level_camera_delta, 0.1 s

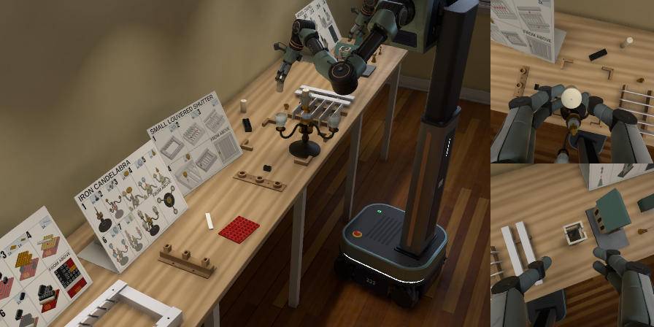R 560 1147 2992, -23 93 29, 69 -6 72, 62, tips 0 -40 146, 12 39 147, -12 39 147. L 154 1085 2360, -34 94 9, 30 2 95, 22, tips 0 20 146, 12 -19 146, -12 -19 147. Base. Camera 1424, 0 54 84, 100 0 0

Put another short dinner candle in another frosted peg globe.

R500500501500500500501t500500500i500500500 L500500500500500500485t500492497i500505498m500507498 B476475554
